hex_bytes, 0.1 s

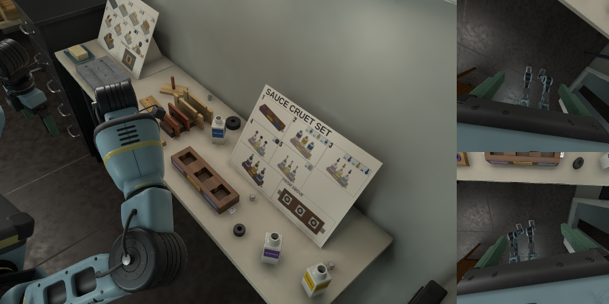R -213 629 524, 0 100 0, 81 0 -59, 110. L -521 654 711, 0 100 0, 81 0 -58, 110. Base. Camera 897, 1 73 68, 100 -1 0

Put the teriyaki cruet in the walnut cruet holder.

7FF8008008007FF8010008007FF8008017FF7FE000800800800
